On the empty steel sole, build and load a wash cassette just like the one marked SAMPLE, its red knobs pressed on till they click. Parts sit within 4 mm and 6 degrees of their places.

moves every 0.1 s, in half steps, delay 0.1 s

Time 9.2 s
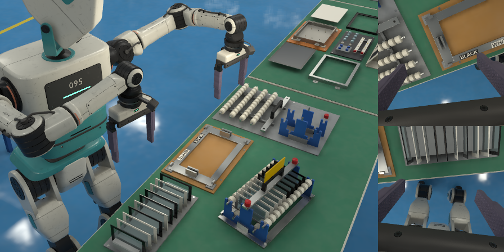C536 R462723521500600500429500430128e407672473 L544725613500600500429500429128e496675668

hold
B500500502
B500500507
B499500513
B499500520
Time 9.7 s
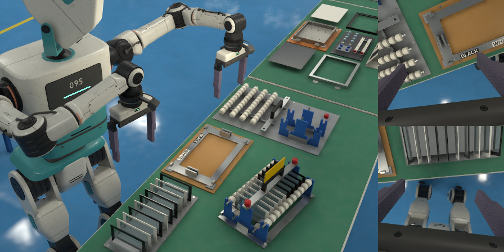C536 R463723523500600500431500428128e409672473 L543725617500600500431500428128e494675670

L500500502 B499500527
L500500502 B499500534
B499500540
R500500502 B498500546
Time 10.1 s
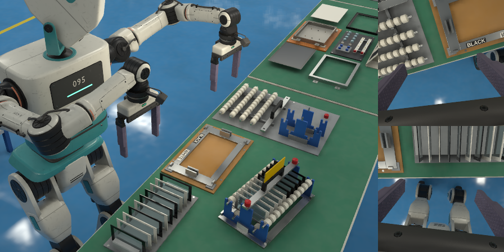C536 R467723529500600500437500423128e416672475 L539725630500600500437500422128e487675678

B498500551
L498500502 B498500556
B498500561
B497500566
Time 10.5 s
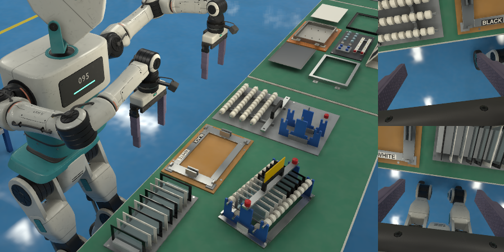C536 R475723546500600500452500412128e437672483 L527725658500600500453500412128e464674696

B497500570
B497499573
B497499575
R500500500 L498500501 B497500578
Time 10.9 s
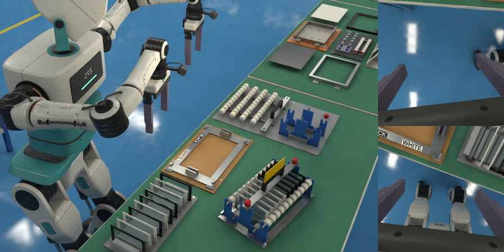C536 R479723564500600500470500404128e451672493 L508725684500600500471500404128e443674707

B497500580
B497500582
B497500583
R500500500 B497500583
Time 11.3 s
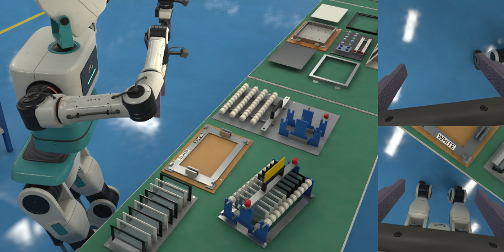C536 R479723587500600500495500400128e470672512 L477725711500600500495500400128e409674717

B497499582
B497499581
B497500580
B497500578
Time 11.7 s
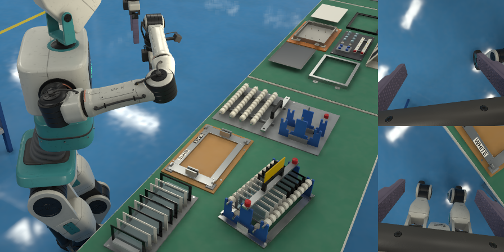C536 R472723613500600500523500403128e486672541 L436725731500600500524500403128e363674717

B497500576
B498500573
B498500569
B497500565
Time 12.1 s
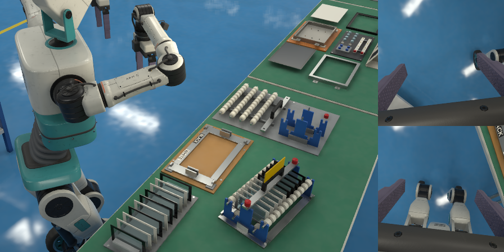C536 R462723632500600500545500411128e491672565 L400725738500600500545500411128e332674709

L500500500 B497500560
B498500555
R502500499 L502500499 B498500550
B499500545
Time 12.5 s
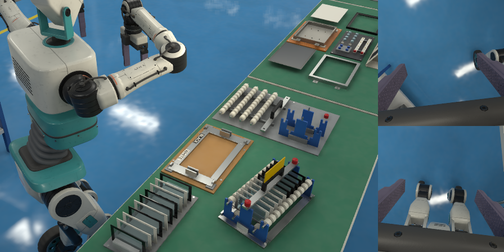C536 R451723644500600500560500420128e492672583 L371725738500600500560500420128e310674698

B499500539
B499500533
L502500499 B499500526
B499500519
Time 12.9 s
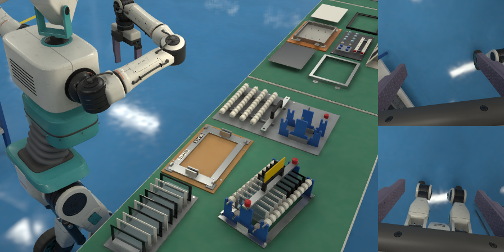C536 R444723651500600500568500426128e490672594 L355725736500600500568500427128e298674689

R502500500 B499500513
L502500500
B505500501
B515500500
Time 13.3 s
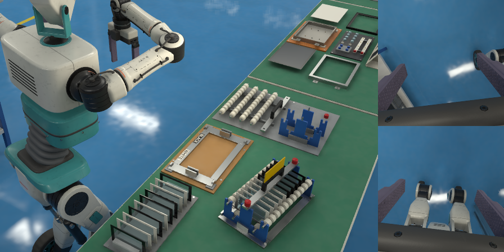C536 R442723652500600500569500428128e490672596 L351725735500600500570500428128e296675687

B528500500
B540500500
R502502502 B550500500
B557500500
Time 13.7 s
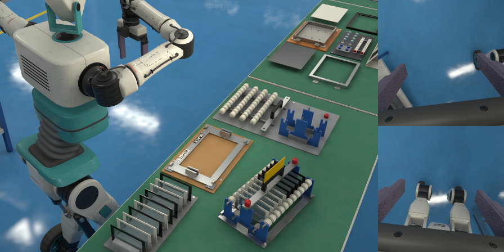C536 R454723663500600500569500428128e502672608 L363725747500600500570500428128e308675699

B561500500
B561500500
B558500500
B553500500
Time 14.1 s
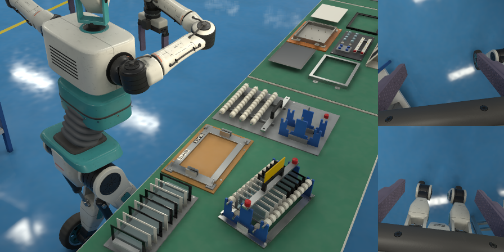C536 R474723682500600500569500428128e522672627 L383725766500600500570500428128e327675718

B544500500
B533500500
B521500500
hold
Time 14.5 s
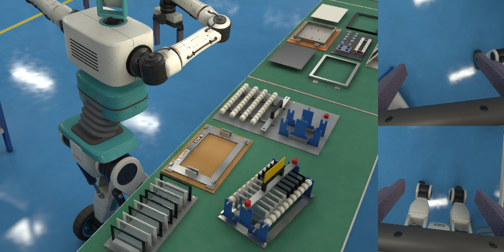C536 R485723693500600500569500428128e533672638 L394725777500600500570500428128e339675729

B501500496
B500500489
B502500481
B504500473
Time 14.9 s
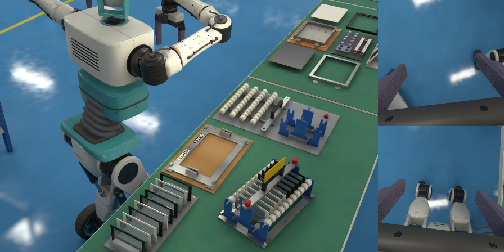C536 R487723692500600500568500427128e533672636 L398725777500600500568500427128e341675730

R502500500 L502500501 B505500466
B505499459
L502500499 B506499453
L502500499 B506500447
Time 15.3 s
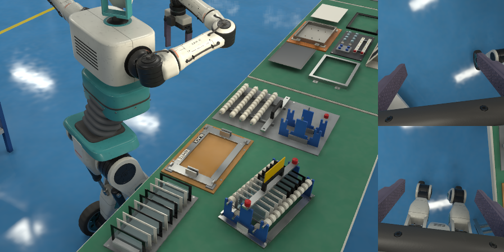C536 R497723684500600500557500418128e536672622 L421725781500600500558500418128e359675743

R502500499 B507500441
B507500435
L502498499 B508499431
B508499427
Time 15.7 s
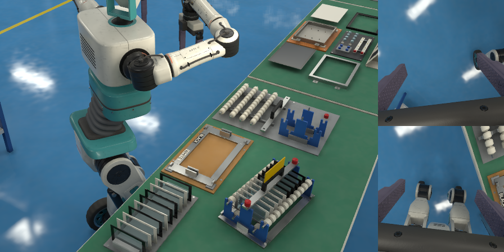C536 R511723671500600500540500408128e537672602 L455725781500600500540500409128e387676756

B509499424
B509500422
L503500500 B509500420
B509499419
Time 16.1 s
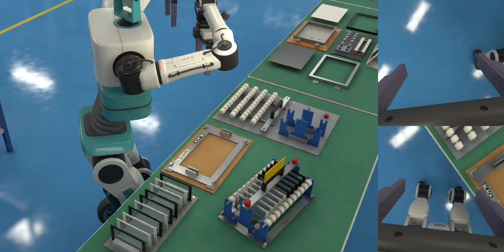C536 R523723652500600500517500401128e532672579 L495725772500600500517500402128e423676764

B509499418
B509499419
B509499421
B509500423
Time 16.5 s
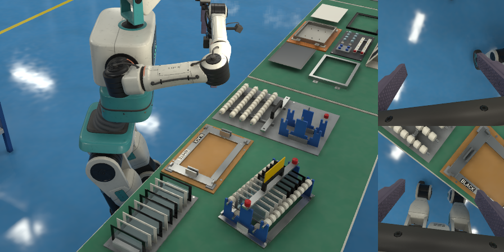C536 R530723631500600500495500400128e524672561 L529725755500600500495500400128e452676763

B508500425
B508499429
B508499433
L500498500 B507500438
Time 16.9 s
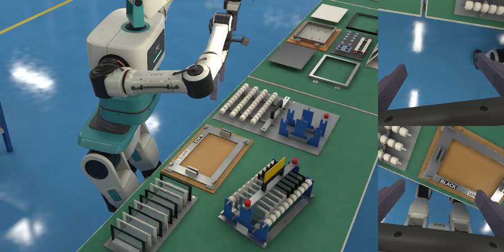C536 R533723610500600500473500404128e511672542 L560725730500600500473500404128e487676756

B506500443
B506500449
L500500500 B505500455
B504500462
